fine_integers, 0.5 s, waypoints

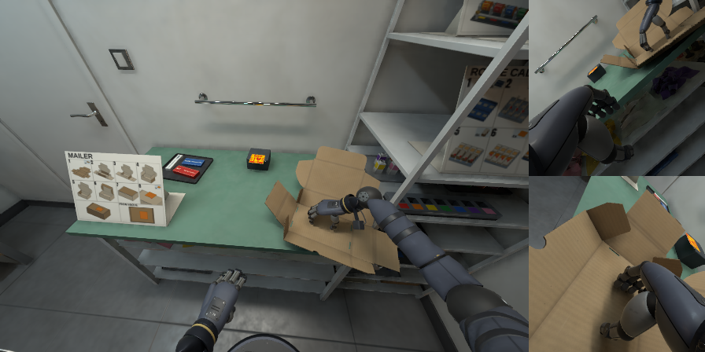R 555 -191 817, 0 0 -100, 31 95 0, 63, tips 14 6 124, 21 84 125, 4 85 125, -12 86 122, -28 88 109. L 276 97 850, 40 -10 -91, -89 22 -41, 62, tips 15 -8 125, 21 -85 125, 4 -86 125, -12 -86 122, -28 -88 109. Base. Head 5 42. Camera 133 7 1441, 74 6 -67, 9 -100 0
55539,-19110,81715,4957,30999,64,6301,1376,613,12440,2050,8374,12537,390,8455,12495,-1244,8624,12156,-2760,8824,10901,27639,9725,85000,-17483,22415,-4772,6229,1496,-817,12462,2131,-8512,12507,425,-8581,12485,-1238,-8627,12174,-2760,-8790,10924,0,0,0,854,7297

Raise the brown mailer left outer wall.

52636,-12496,81204,2963,31317,24,6237,1579,932,12436,2101,8593,12536,390,8656,12594,-1247,8562,12154,-2759,8822,10901,27698,9757,84995,-17490,22420,-4774,6245,1491,-827,12476,2133,-8529,12507,426,-8596,12488,-1237,-8626,12178,-2755,-8778,10927,-4,1,2,854,7297
